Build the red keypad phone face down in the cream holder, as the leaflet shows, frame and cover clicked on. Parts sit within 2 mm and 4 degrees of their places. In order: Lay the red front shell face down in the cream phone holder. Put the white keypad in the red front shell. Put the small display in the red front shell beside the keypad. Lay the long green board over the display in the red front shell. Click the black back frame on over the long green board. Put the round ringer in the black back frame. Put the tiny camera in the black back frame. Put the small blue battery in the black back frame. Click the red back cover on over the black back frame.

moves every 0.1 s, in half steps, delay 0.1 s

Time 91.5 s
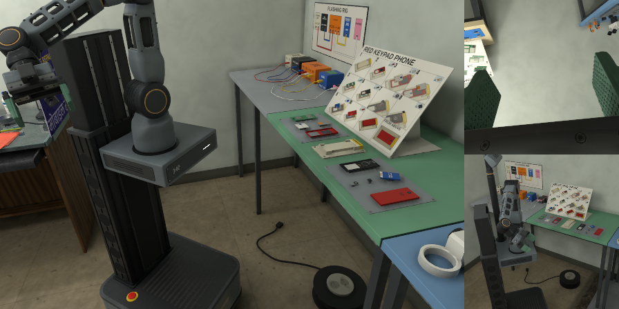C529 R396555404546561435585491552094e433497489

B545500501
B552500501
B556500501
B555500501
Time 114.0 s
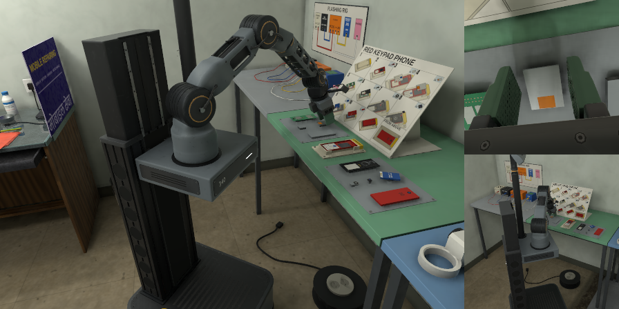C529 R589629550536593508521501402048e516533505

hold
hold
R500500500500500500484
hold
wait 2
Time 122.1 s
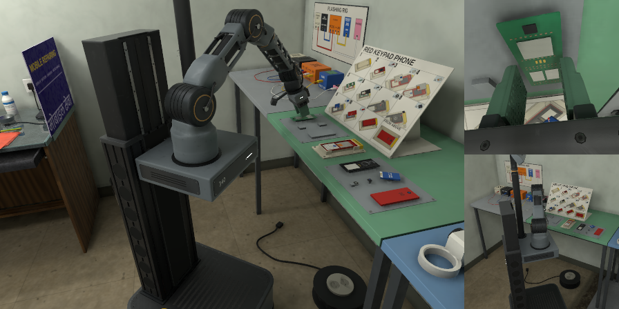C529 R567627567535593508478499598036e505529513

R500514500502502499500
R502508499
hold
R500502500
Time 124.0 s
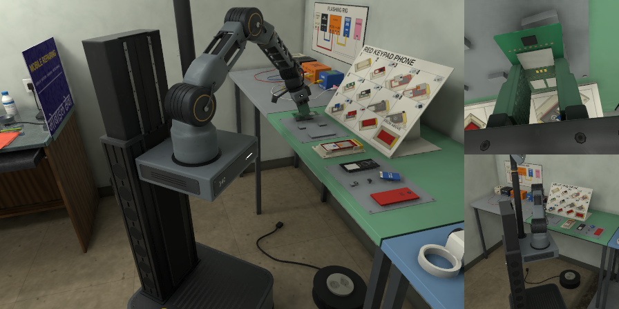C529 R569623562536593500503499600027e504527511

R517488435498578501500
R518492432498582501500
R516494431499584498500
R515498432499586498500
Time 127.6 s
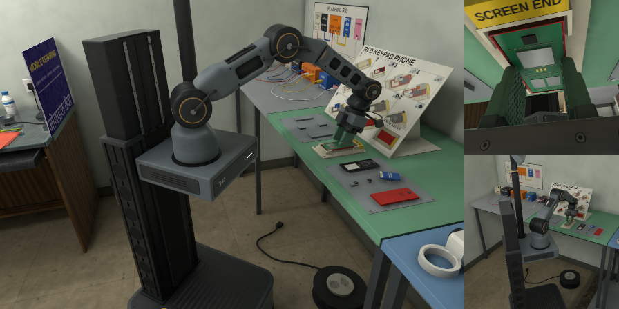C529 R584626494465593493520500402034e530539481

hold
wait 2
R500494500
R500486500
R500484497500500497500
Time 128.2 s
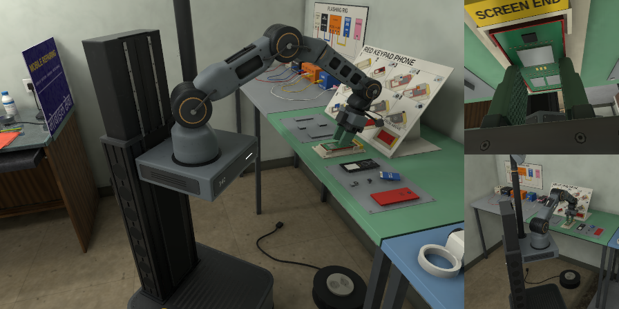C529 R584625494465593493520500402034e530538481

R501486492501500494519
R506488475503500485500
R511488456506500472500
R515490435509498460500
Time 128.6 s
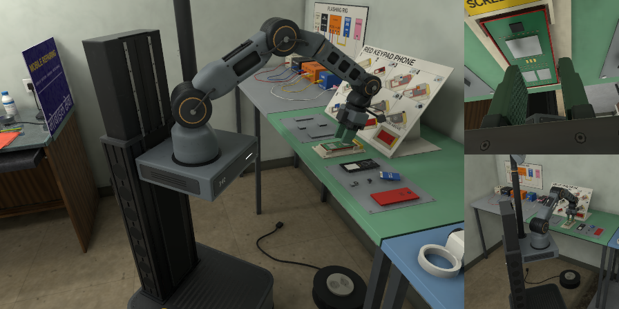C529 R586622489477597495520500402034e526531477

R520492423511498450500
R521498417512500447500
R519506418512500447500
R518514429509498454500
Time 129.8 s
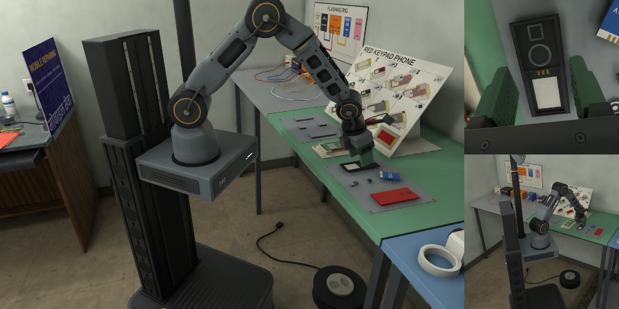C529 R592625463534594508522500402053e516518462

R503502500
R507506502
R510510503
R511512504
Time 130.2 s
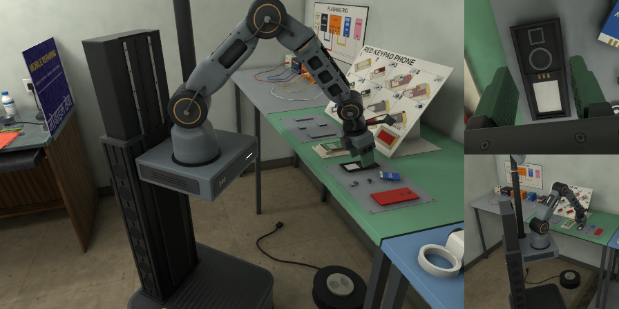C529 R594626463534594508522500402053e518519462

R510512503
R506508501
R503504500
hold
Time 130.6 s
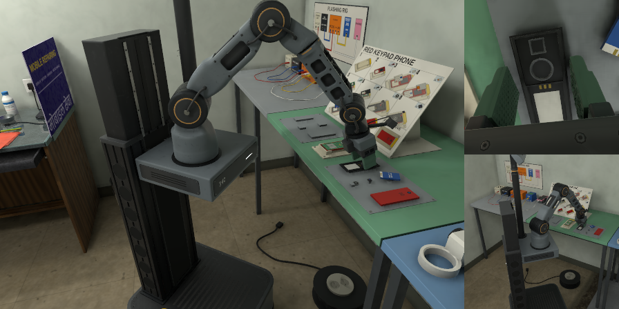C529 R595628463534594508522500402053e520521462

hold
R500500500500500500492
hold
hold
hold
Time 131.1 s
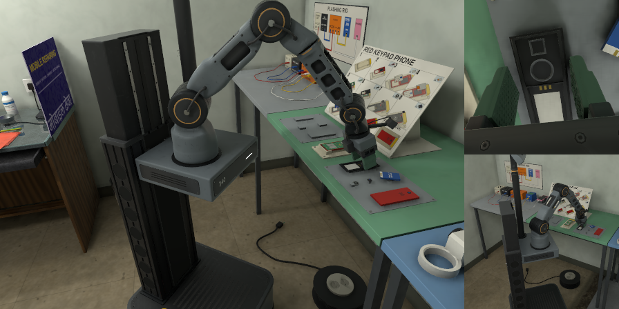C529 R595628463534594508522500402047e520521462

hold
R500502500
R500502500500500500491
R500502500500500500490
hold
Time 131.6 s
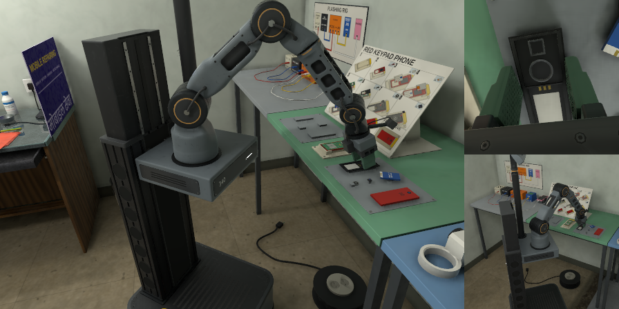C529 R595629463534594508522500402045e520521462

hold
R500490500
R500478500
R498474501
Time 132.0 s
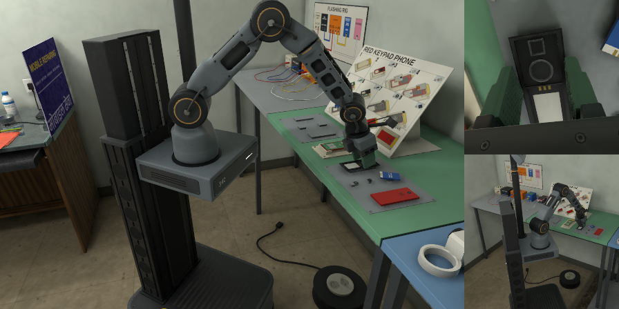C529 R595626463534594508522500402045e519520462

R496480508
R491484527
R484486551
R476490573
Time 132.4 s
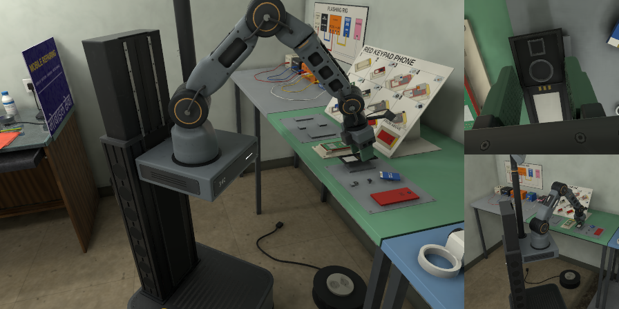C529 R593623470534594508522500402045e516517465

R470494585
R472502581
R478510569
R485512542
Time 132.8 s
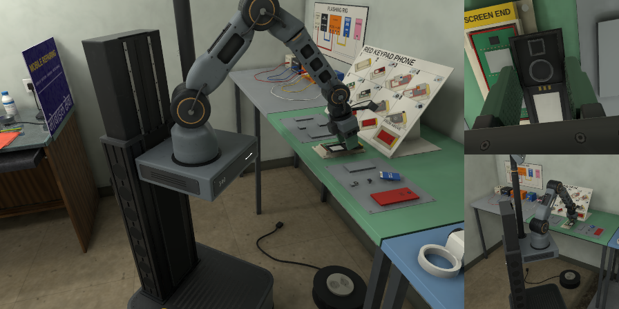C529 R587623487534594507521500402045e513515473

R492510519
hold
hold
R500500500
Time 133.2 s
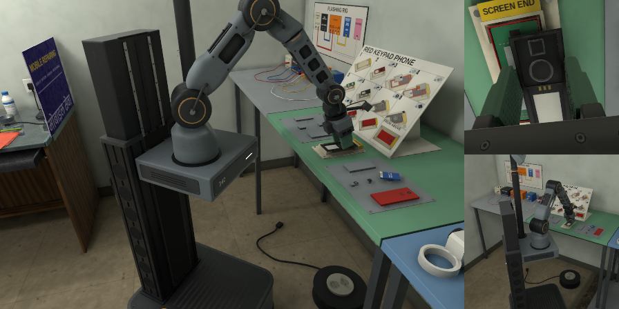C529 R586624490534594508521500402045e513516475

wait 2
R501500502
R502500506
R505502516
R508504527
R507508522
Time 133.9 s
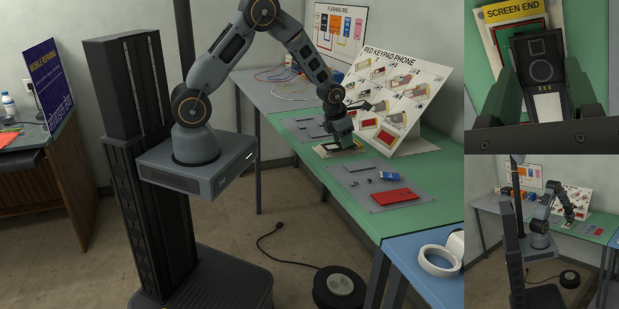C529 R587625492534594508521500402045e514517476

R506510513
R502516506
R500522503
R500526503
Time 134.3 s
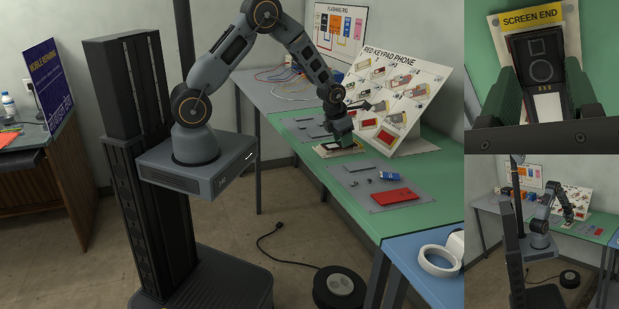C529 R588626495534594508521500402045e515518478

R498528501
hold
hold
R500522500
R500514500
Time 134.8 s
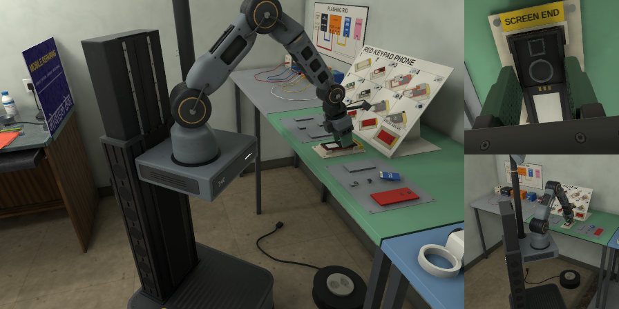C529 R588626495534594508521500402045e515518478

R500504500
R500498500
R500494500
hold
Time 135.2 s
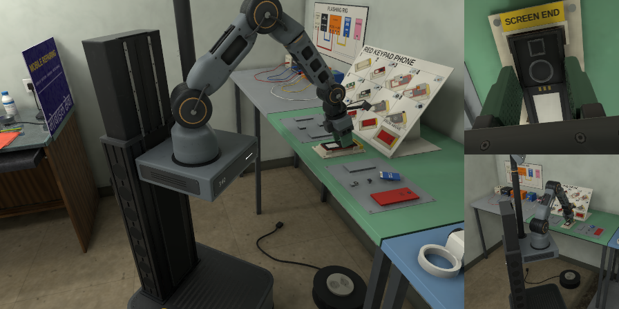C529 R588626495534594508521500402045e515518478

hold
R499502498
R499504498
R500502500500500500510
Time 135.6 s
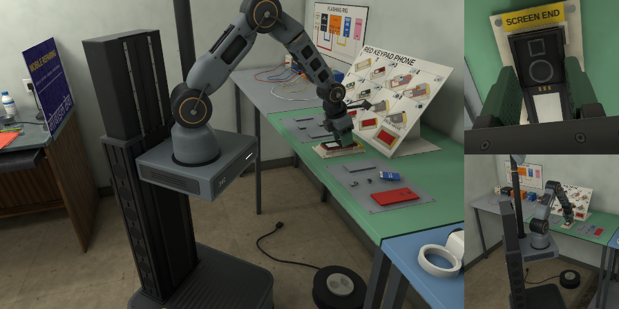C529 R588625495534594508522500402045e515518477

R500500500500500500507
R500500500
hold
hold
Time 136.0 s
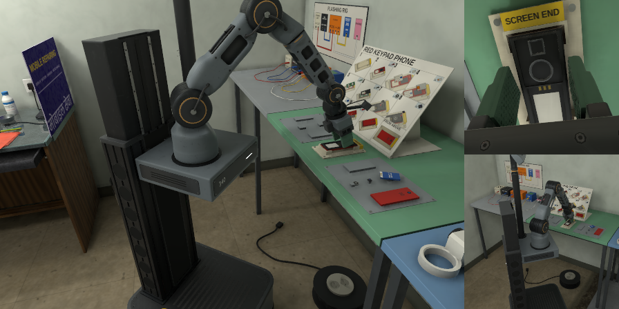C529 R588626495534594508521500402052e515518478

hold
R500492500
R500484500
R499482496
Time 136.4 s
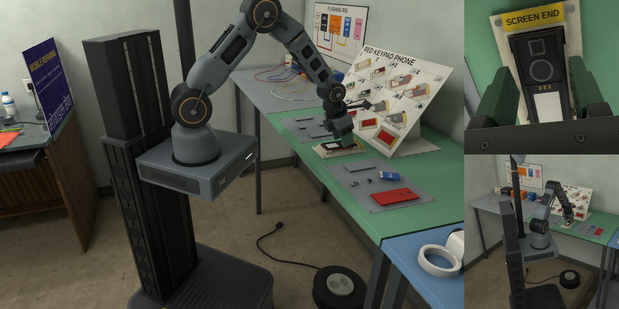C529 R588624495534594508521500402052e514517477

R498484491500500500477
R496486475
R494486457500498500500
R493486434500496500500
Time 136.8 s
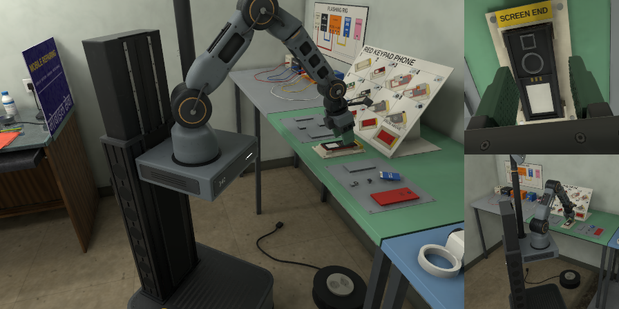C529 R587620490534594508522500403049e512514474

R488488418500496500500
R488492408500496500500
R485496404498496501500
R487500403498494501500
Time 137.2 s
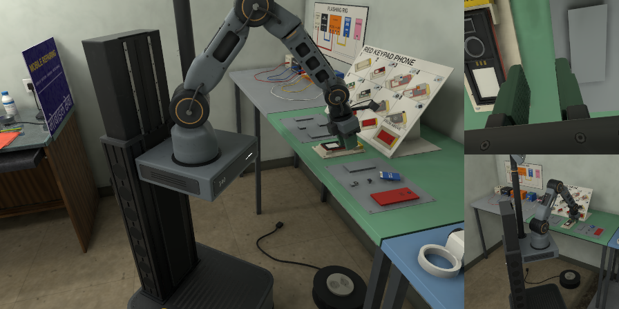C529 R585619470533594509525500403029e509512465

R485504404
R486510406500496500500
R487518410500494500500
R489528422
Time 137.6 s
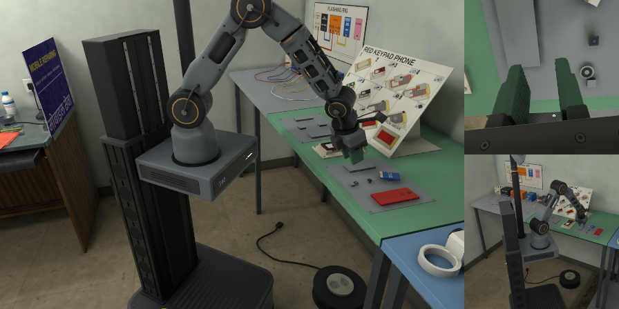C529 R582621449533594511530500404029e509512455

R491530438498498501500
R494522464498498501500
R496512485
R498506494
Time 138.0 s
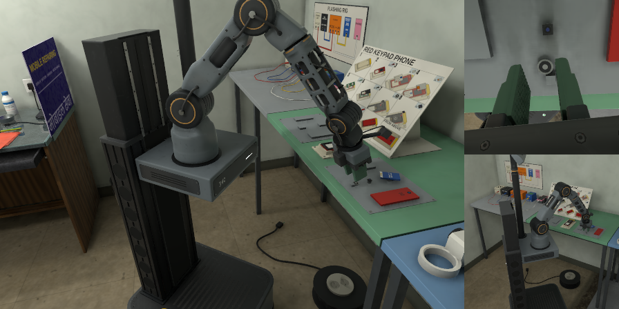C529 R580626440532594511531500405029e511515450

hold
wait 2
R501500502
R504502502
R511504504
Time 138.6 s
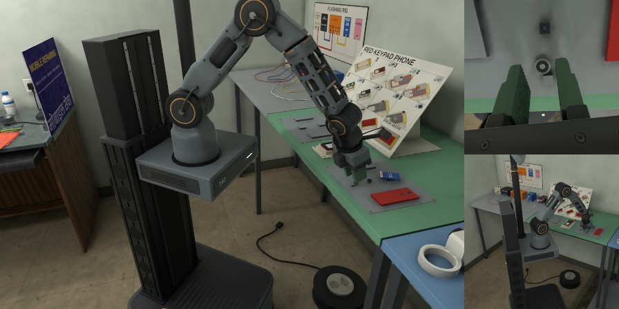C529 R581626440532594511531500405029e512516450

R518508506
R519512508
R515514506
R510512503
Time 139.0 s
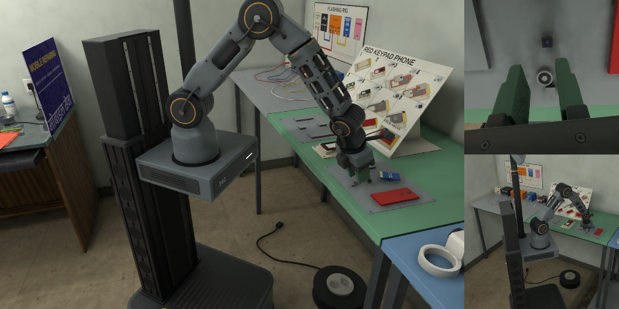C529 R584628441532594511531500405029e515518450

R504512502
R503510500
R500506500
hold
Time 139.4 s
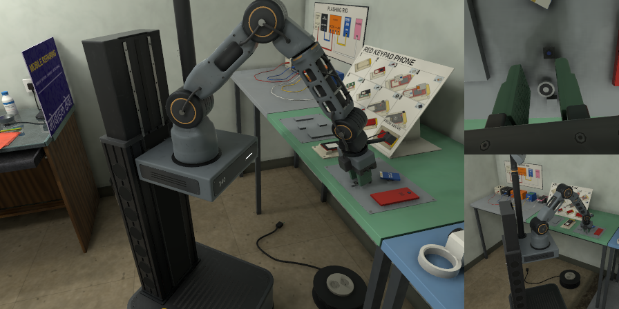C529 R585631441532594511531500405029e516520450

hold
R500500500500500500486
hold
hold
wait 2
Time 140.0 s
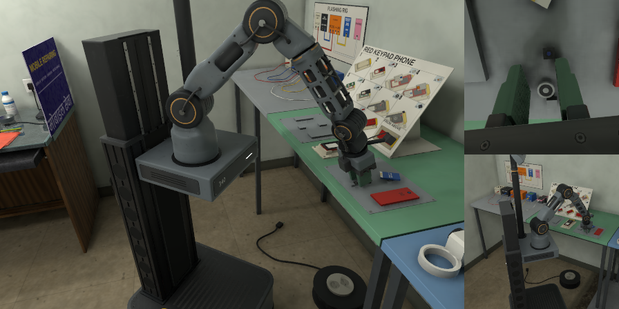C529 R585631441532594511531500405024e516520450

hold
hold
hold
R500492500
R500482500
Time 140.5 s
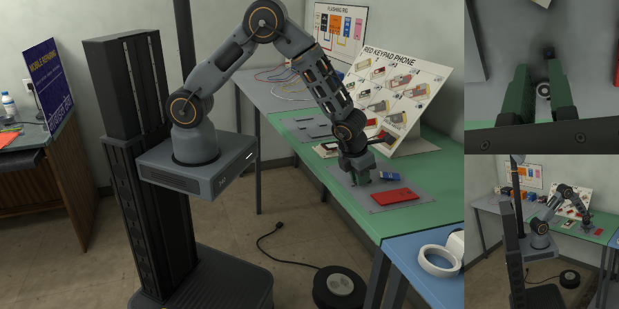C529 R585631441532594511531500405017e516519450

R500476500
R500474500
R501478502
R501482507
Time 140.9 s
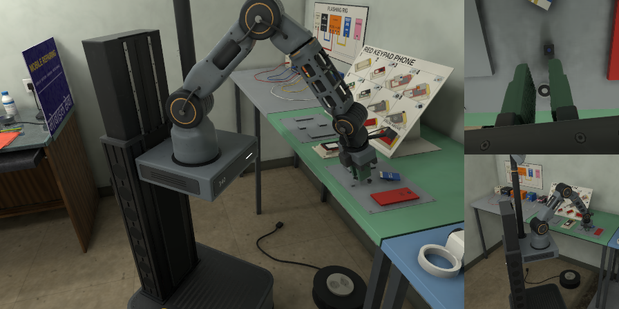C529 R585625441532594510531500405017e513517451

R503482523
R506482539500502500500
R510482561
R513484577500504500500
